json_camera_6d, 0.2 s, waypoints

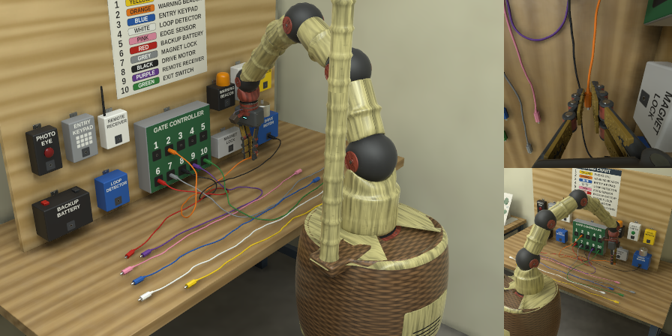R -3 -50 2189, 4 87 48, -80 -26 54, 12. Base. Camera 1733, 0 -90 -43
{"arm": {"position": [-0.003, -0.050, 2.189], "rotation": [-0.601, 0.408, -0.687, -0.798, -0.263, 0.542], "gripper": 0.012}, "base": [0.000, 0.000, 0.000]}

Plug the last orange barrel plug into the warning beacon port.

{"arm": {"position": [-0.003, -0.070, 2.179], "rotation": [-0.462, 0.446, -0.767, -0.886, -0.202, 0.416], "gripper": 0.000}, "base": [0.000, 0.000, 0.000]}
